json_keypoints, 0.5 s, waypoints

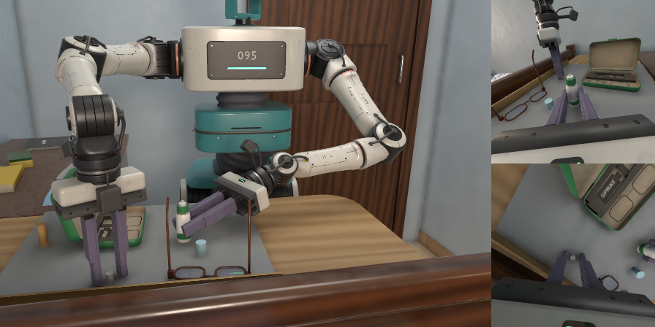R 619 -289 26, 0 0 -100, -51 86 0, 30. L 494 -168 43, 48 -84 -26, -87 -49 0, 26. Base. Camera 1250 -148 401, -95 13 -29, 13 99 0
{"right": {"points": [619.4, -289.0, 146.1, 632.0, -310.5, 26.1, 606.5, -267.3, 26.2]}, "left": {"points": [437.0, -67.7, 75.0, 474.4, -179.7, 43.5, 514.3, -157.0, 43.5]}, "base": [0.0, 0.0, 0.000]}

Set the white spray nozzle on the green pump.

{"right": {"points": [619.5, -288.9, 146.2, 626.1, -300.5, 26.2, 612.6, -277.0, 26.2]}, "left": {"points": [437.0, -67.8, 75.0, 476.1, -178.8, 43.5, 512.5, -158.0, 43.6]}, "base": [0.0, 0.0, 0.001]}
